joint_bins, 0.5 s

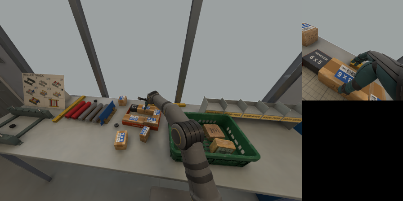R joints -19 44 10 61 -17 34 47, 642 283 925, 5 35 -94, 100 -9 1, 69, tips 12 -2 104, 18 80 105, 4 80 105. Torso joints 456. Base. Camera 27 170 1443, 80 10 -60, 12 -99 0

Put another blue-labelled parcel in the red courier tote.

71 87 75 186 71 92 182 255 128 112 122 128 144 121 128 143 123 128 128 128 128
